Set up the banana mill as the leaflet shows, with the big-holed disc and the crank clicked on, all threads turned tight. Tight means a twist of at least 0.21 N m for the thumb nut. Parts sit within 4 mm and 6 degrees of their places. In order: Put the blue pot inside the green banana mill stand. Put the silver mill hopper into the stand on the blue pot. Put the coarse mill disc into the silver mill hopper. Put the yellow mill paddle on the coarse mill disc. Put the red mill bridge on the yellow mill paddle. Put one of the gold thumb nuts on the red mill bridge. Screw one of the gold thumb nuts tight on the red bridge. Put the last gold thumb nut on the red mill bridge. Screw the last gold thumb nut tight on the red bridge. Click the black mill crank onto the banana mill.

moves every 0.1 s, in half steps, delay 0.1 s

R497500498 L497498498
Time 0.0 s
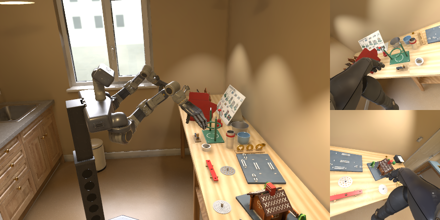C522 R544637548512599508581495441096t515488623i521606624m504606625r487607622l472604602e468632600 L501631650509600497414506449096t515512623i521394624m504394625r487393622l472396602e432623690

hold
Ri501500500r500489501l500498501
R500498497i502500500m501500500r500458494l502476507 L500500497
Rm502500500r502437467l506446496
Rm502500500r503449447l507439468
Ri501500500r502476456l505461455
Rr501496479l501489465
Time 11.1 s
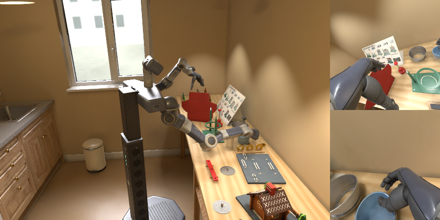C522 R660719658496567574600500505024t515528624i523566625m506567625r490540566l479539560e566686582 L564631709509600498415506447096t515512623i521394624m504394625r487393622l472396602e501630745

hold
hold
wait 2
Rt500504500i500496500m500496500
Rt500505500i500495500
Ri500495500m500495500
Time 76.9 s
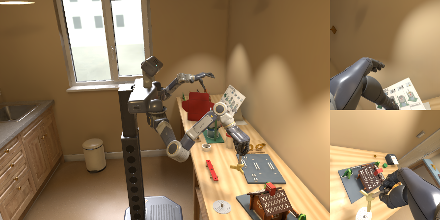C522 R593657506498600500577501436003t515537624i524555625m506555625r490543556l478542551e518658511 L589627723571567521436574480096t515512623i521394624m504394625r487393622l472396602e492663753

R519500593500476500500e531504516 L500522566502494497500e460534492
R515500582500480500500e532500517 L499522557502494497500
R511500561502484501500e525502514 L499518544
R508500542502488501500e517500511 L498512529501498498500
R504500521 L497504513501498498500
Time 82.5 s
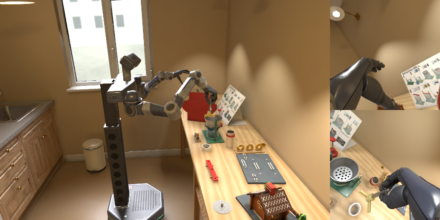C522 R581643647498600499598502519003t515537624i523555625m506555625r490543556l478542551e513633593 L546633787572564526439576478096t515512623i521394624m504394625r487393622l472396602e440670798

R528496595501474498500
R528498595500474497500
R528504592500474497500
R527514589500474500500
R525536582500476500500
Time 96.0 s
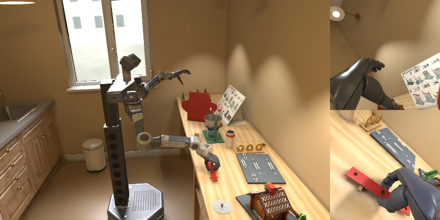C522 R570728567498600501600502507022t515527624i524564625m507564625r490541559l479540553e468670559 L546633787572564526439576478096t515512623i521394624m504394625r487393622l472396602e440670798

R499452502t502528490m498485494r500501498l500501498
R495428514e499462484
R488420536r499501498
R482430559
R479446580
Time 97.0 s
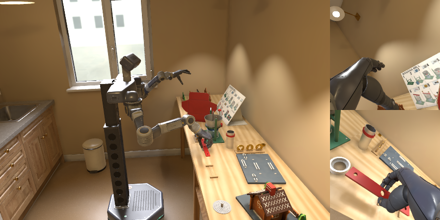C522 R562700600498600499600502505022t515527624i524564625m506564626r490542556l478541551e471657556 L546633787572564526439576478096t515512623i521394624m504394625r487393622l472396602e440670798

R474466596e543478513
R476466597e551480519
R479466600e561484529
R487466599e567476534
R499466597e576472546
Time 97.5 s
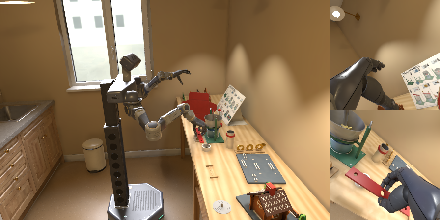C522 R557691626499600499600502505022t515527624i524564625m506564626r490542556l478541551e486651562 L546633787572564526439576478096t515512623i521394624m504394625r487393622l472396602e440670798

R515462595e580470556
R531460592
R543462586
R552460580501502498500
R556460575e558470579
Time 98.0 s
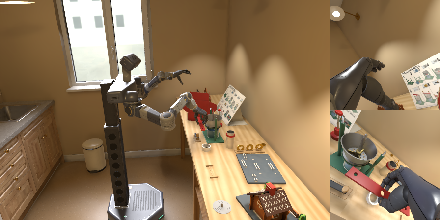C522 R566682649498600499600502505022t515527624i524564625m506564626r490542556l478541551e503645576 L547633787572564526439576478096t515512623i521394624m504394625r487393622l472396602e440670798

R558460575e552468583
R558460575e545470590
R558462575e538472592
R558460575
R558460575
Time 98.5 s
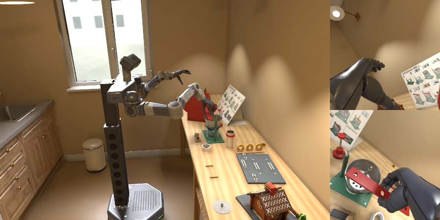C522 R584671672498600499600502504022t515527624i524564625m506564626r490542556l478541551e518635606 L547633787572564526439576478096t515512623i521394624m504394625r487393622l472396602e440670798

R553472569
R545492557
R530512536
R513530513
R502530497
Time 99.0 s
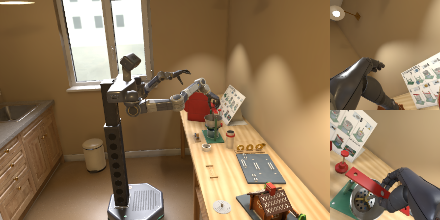C522 R594671686499600499600502504022t515527624i524564625m506564626r490542556l478541551e520634624 L546633788572565526439576478096t515512623i521394624m504394625r487393622l472396602e440670798

hold
hold
R496498499500502500500
hold
R497498498500500500500
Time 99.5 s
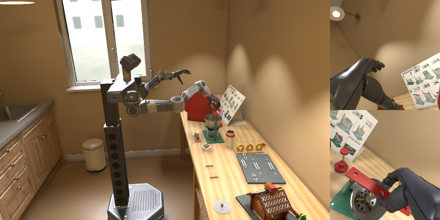C522 R594673686499600499600501503022t515527624i524564625m506564626r490542556l478541551e520636624 L546633787572564526439576478096t515512623i521394624m504394625r487393622l472396602e440670798

hold
hold
R498500496500498497500
R498502493498496496500
R498506493
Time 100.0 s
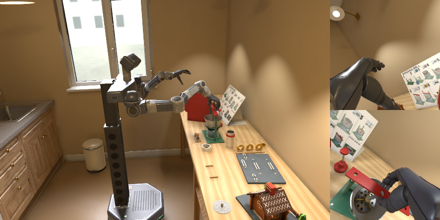C522 R595673685500600499600500505022t515527624i524564625m506564626r490542556l478541551e520636623 L546633787572564526439576478096t515512623i521394624m504394625r487393622l472396602e440670798

R498508496
R497508498
R497508498e500496500
R497508498e500498500
R497508498
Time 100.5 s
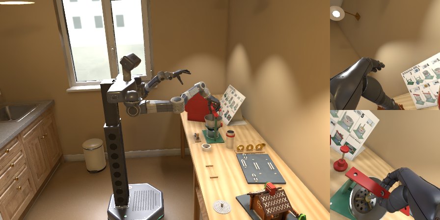C522 R595676685501600498600500505022t515527624i524564625m506564626r490542556l478541551e520636622 L546633787572564526439576478096t515512623i521394624m504394625r487393622l472396602e440670798

R497510498
R500508497
R498508499
R497508498
R497510498
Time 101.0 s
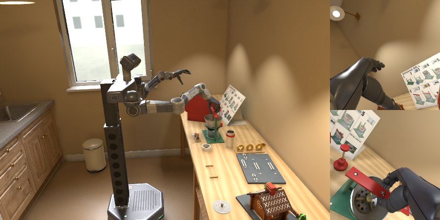C522 R595678685501600498600499505022t515527624i524564625m506564626r490542556l478541551e520638622 L546633787572564526439576478096t515512623i521394624m504394625r487393622l472396602e440670798

R497514498
R497498498
hold
hold
hold
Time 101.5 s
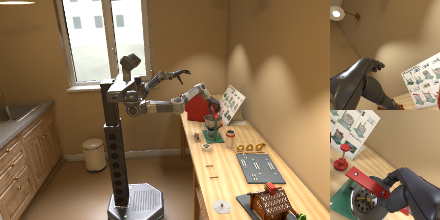C522 R595678685500600498600500505022t514527624i524564625m506564626r490542556l478541551e520638622 L547633787572565526439576478096t515512623i521394624m504394625r487393622l472396602e440670798

hold
hold
R497490498
R497480498
R497474498
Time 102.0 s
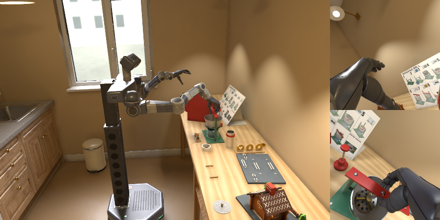C522 R595676685500600498600500505022t514527624i524564625m506564626r490542556l478541551e520637622 L547633787572564526439576478096t515512623i521394624m504394625r487393622l472396602e440670798

R497476498
hold
R498494499
hold
hold
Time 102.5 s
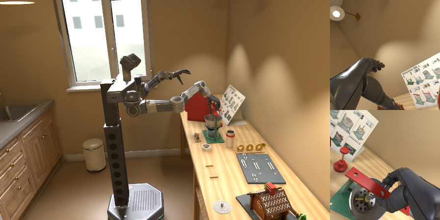C522 R595673685500600498600500505022t514527624i524564625m506564626r490542556l478541551e520636623 L546633787572564526439576478096t515512623i521394624m504394625r487393622l472396602e440670798

R497498498
hold
R496498495
R495498494
R496498495
hold
Rt504528490r500501500l500501500
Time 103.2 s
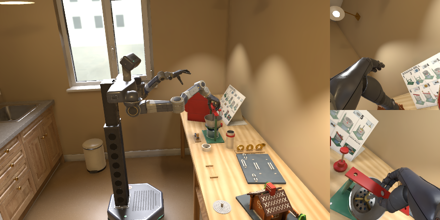C522 R594673685500600498600500505022t514527624i524564625m506564626r490542556l478541551e520636622 L546633787572564526439576478096t515512623i521394624m504394625r487393622l472396602e440670798

hold
R497500500
R496502502498500499500
R496504502
R498506499
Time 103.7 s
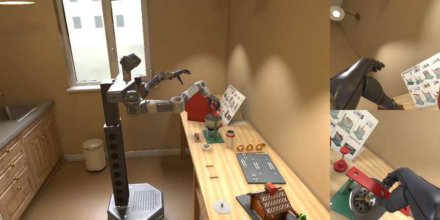C522 R594674685501600497600499505022t515527624i524564625m506564626r490543556l478542551e520636623 L546633787572564526439576478096t515512623i521394624m504394625r487393622l472396602e440670798

R501504496
R502502491
R502498491
R498498496
R494498501
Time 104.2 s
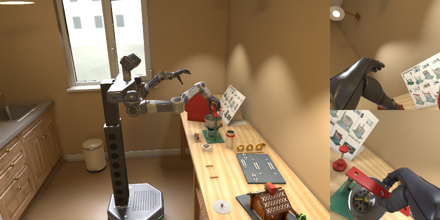C522 R595675684501600497600499505022t515527624i524564625m506564626r490543556l478542551e520637622 L546633787572564526439576478096t515512623i521394624m504394625r487393622l472396602e440670798

R492500504
R493504502
R496508499
R498508499
R498508499
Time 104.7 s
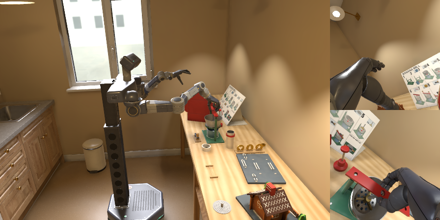C522 R594676685501600497600499505022t515527624i524564625m506563626r490543556l478542551e520637623 L546633787572564526439576478096t515512623i521394624m504394625r487393622l472396602e440670798

R497508498
R497510498
R497510498
R497510498
R497512498
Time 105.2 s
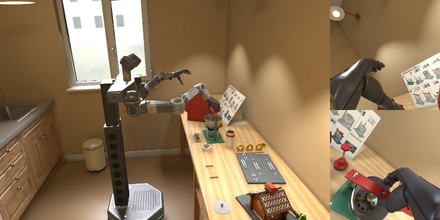C522 R595678685501600497600499506022t515527624i524564625m506563625r490543556l478542551e520639622 L546633787572564526439576478096t515512623i521394624m504394625r487393622l472396602e440670798

R498498499500500500500
R497498498
R498498499
hold
hold
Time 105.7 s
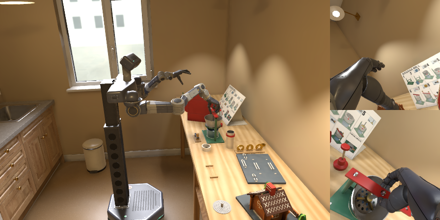C522 R595679685501600497600499506022t515527624i524564625m506563626r490543556l478542551e520639623 L547633787572565526439576478096t515512623i521394624m504394625r487393622l472396602e440670798

hold
R497496498502502501500
R497488498
R497478498
R497474498
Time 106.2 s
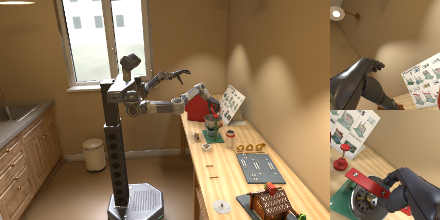C522 R595677685501600497600500505022t515527624i524564625m506564626r490543556l478542551e520638623 L547633787572564526439576478096t515512623i521394624m504394625r487393622l472396602e440670798

R497474498
R496482499
hold
Rt502528490i497486495m500486494
hold
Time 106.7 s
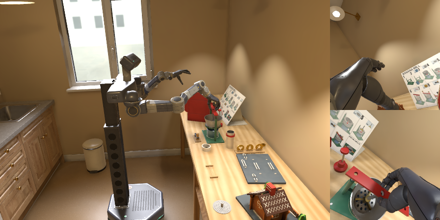C522 R594673686501600498600500505022t515527624i524564625m506564626r490543556l478542551e520636623 L546633787572564526439576478096t515512623i521394624m504394625r487393622l472396602e440670798

hold
hold
R498498496
hold
R500500497
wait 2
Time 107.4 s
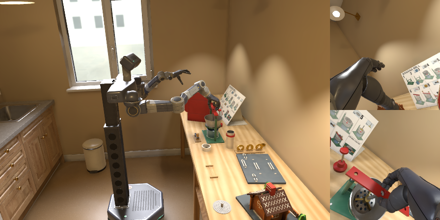C522 R595673685501600498600500505022t515527624i522564625m507564626r490543556l478542551e520636623 L546633787572564526439576478096t515512623i521394624m504394625r487393622l472396602e440670798

hold
R495498496498498499500
R494500498498496499500
R494502498500496500500
R497506498
R497508498
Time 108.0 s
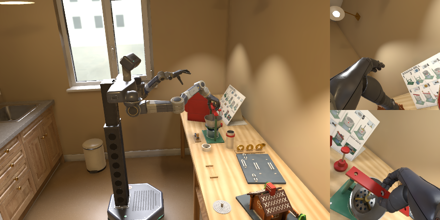C522 R594674685501600497600499507022t515527624i522564625m507564626r490543556l478542551e520637623 L546633787572564526439576478096t515512623i521394624m504394625r487393622l472396602e440670798

R497510498
R497510498
R498510496
R500510497
R498510499
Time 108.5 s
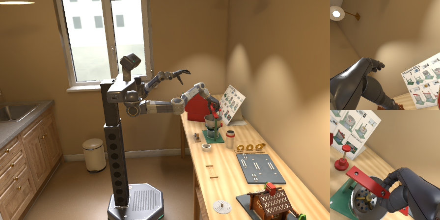C522 R594677685501600497600499507022t515527624i522564625m507564626r490543556l478542551e520639622 L546633787572564526439576478096t515512623i521394624m504394625r487393622l472396602e440670798

R497510498
R497510498
R497512498
R498498499t502528490i499487496
hold
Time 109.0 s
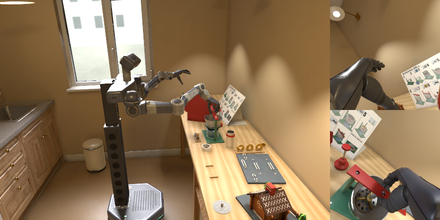C522 R594678685501600497600499507022t514527624i522564625m507564626r490543556l478542551e520640622 L546633787572564526439577478096t515512623i521394624m504394625r487393622l472396602e440670798

R498500499
hold
hold
hold
R496490499
R496478499
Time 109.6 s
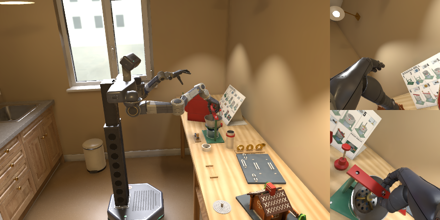C522 R594678685501600497600499507022t514527624i523564625m507564626r490543556l478542551e520639622 L546633787572564526439576478096t515512623i521394624m504394625r487393622l472396602e440670798

R498472499t503528490m499485493
R498476499
R497484498
hold
hold
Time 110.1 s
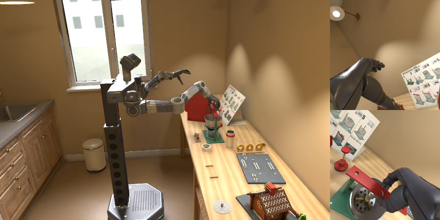C522 R594673685501600497600499507022t514527624i523564625m508564626r490543556l478542551e520637623 L546633787572564526439576478096t515512623i521394624m504394625r487393622l472396602e440670798

hold
hold
R498500496498502499500
R501500496497506500500
R501502496497506500500
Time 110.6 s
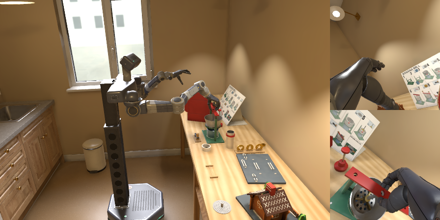C522 R594673685501600497600499507022t514527624i523564625m508564626r490543556l478542551e520637623 L546633787572564526439576478096t515512623i521394624m504394625r487393622l472396602e440670798

R500504497
R498508496498502499500
R497510498
R497510498
R498508499
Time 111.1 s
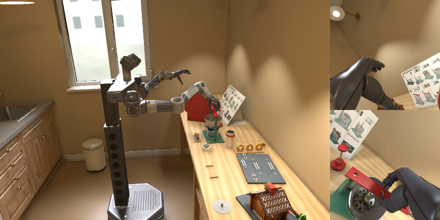C522 R595676685501600495600499503022t514527624i523564625m508564626r490543556l478542551e520638625 L546633787572564526439576478096t515512623i521394624m504394625r487393622l472396602e440670798

R500508497t504528490i499487496m498484493
R497508498
R498508496
R498510496
R498510496
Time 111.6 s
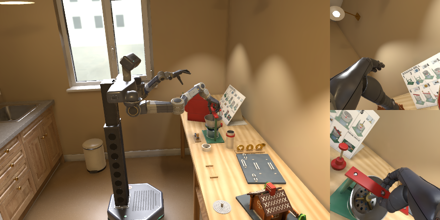C522 R595678685501600495600499503022t515527624i524564625m507564626r490543556l478542551e520639624 L546633787572564526439576478096t515512623i521394624m504394625r487393622l472396602e440670798

R498498496
hold
hold
hold
hold
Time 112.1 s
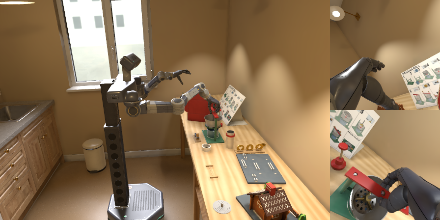C522 R595678685501600495600499503022t515527624i524564625m507564626r490543556l478542551e520639625 L547633787572565526439576478096t515512623i521394624m504394625r487393622l472396602e440670798

hold
R497490498
R497480498
R498476499
R497478498
R497484498
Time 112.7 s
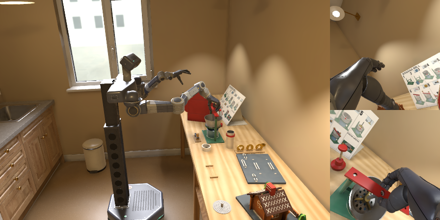C522 R595674685501600495600499503022t515527624i524564625m507564626r490543556l478542551e520638625 L546633787572564526439576478096t515512623i521394624m504394625r487393622l472396602e440670798

hold
hold
hold
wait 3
R496498499
hold
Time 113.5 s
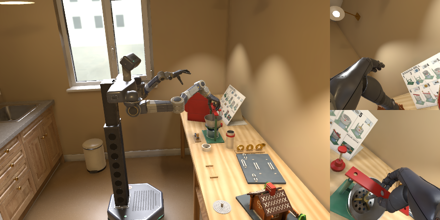C522 R595673685501600495600499503022t515527624i524564625m507564626r490543556l478542551e520637625 L546633787572564526439576478096t515512623i521394624m504394625r487393622l472396602e440670798

hold
hold
R498500496503498500500
R496500495503496500500
R495502494503496500500
R495506496
